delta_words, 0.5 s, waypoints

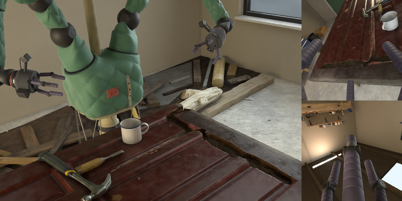R -359 456 1091, 97 14 -19, 11 43 89, 54. L 203 471 1382, -50 27 -82, -84 9 54, 102. Camera 1575, -3 44 90, 100 7 0

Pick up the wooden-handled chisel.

R right 22 down 80 near 34 tipnear 26 ccw 24 tipleft 8 L left 23 down 40 away 14 tipaway 12 ccw 4 tipleft 6
